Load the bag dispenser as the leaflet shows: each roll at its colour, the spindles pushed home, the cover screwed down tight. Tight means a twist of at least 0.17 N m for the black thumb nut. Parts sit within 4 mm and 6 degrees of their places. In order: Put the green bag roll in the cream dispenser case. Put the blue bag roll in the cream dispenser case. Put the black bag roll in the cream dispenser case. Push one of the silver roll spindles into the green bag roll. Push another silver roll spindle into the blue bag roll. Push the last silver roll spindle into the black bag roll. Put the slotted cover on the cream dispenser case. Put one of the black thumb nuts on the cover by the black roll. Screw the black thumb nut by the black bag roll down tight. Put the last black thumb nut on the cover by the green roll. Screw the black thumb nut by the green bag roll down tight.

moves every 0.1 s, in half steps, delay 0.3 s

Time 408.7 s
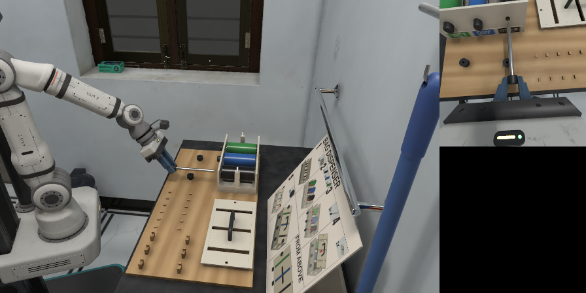C531 R463668489555583492486499401021e358571463

hold
R510498498
R522498494
R531498495
R533500496
R548500495
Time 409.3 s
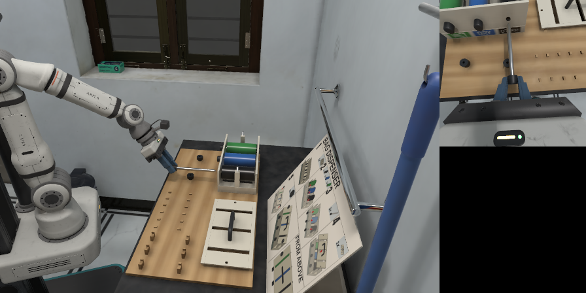C531 R464668488555583492486499401021e359571464

R566500491
R579498490
R582498491
R575498491
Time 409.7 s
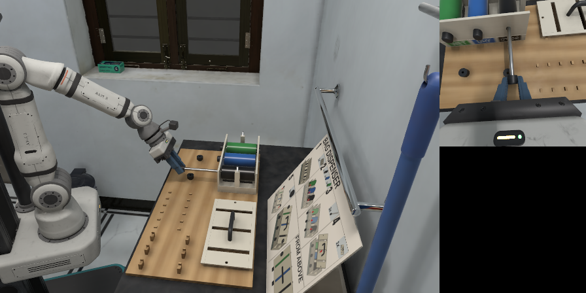C531 R476668487555583492486499401021e369570467

R568498490
R552498493
R535498495
R525498497
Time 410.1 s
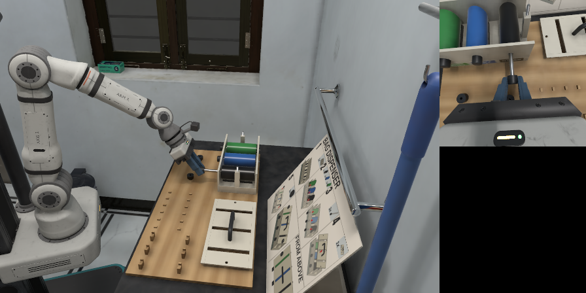C531 R491668485554584492486500401021e383572471

R522498499
R514500498
hold
hold
